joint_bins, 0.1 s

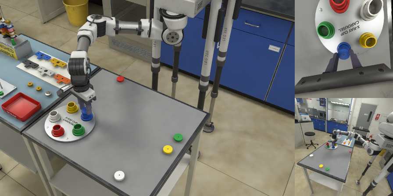R joints 59 96 -84 93 -83 95 -135, 769 -118 61, 1 0 -100, -19 -98 0, 35. Torso joints 522. Base. Camera 1393 579 972, -62 -39 -69, -53 85 0

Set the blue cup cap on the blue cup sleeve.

128 128 128 128 128 128 128 74 128 128 128 128
